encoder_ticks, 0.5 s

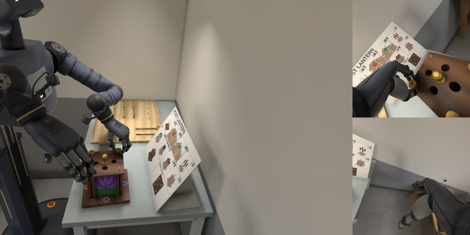R joints 94 95 -63 126 82 -90 45, 400 -421 417, 0 0 -100, 97 -26 0, 96, tips 15 -12 123, 21 106 124, 4 106 125, -13 107 122, -28 104 102. L joints 53 16 -75 119 23 -98 70, 427 -45 173, 0 -2 -100, -97 25 0, 25, tips 15 -27 124, 24 -67 125, 6 -67 125, -10 -40 66, -21 -39 59. Torso joints 765. Base. Camera 614 -836 817, 5 87 -50, 99 1 11
3121,3129,1335,3487,2981,1028,2556,96,15,-12,123,21,106,124,4,106,125,-13,107,122,-28,104,102,2647,2228,1199,3406,2306,933,2845,25,15,-27,124,24,-67,125,6,-67,125,-10,-40,66,-21,-39,59,765,0,0,2048

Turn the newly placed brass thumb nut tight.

3123,3125,1337,3486,2981,1023,2557,96,15,-12,123,21,106,124,4,106,125,-13,107,122,-28,104,102,2663,2253,1195,3412,2343,988,2778,7,17,-42,120,23,-58,124,6,-60,123,-10,-40,63,-21,-39,57,764,0,0,2048
